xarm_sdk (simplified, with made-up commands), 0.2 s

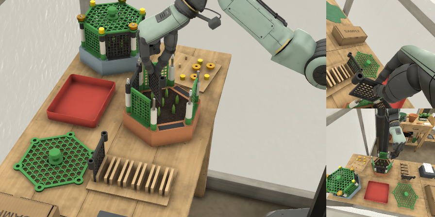R 444 -390 288, 5 -3 -100, 91 -40 6, 0, tips 19 47 148, 23 66 150, 8 54 76, -14 51 67. Camera 1018 432 1038, -44 -60 -67, -82 57 3
arm.set_servo_cartesian([443.7, -389.6, 288.0, 176.7, 0.2, 66.4])
arm.set_gripper_position(0)
arm.move_thumb(19.5, 47.3, 148.2)
arm.move_index(23.3, 66.5, 150.2)
arm.move_middle(8.2, 54.1, 75.9)
arm.move_ring(-13.7, 51.4, 67.4)

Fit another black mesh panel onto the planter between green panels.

arm.set_servo_cartesian([389.6, -417.6, 298.7, 177.2, 0.0, 73.9])
arm.set_gripper_position(1)
arm.move_thumb(20.5, 60.7, 143.7)
arm.move_index(24.3, 52.6, 145.1)
arm.move_middle(8.2, 53.6, 76.2)
arm.move_ring(-13.7, 52.2, 67.2)
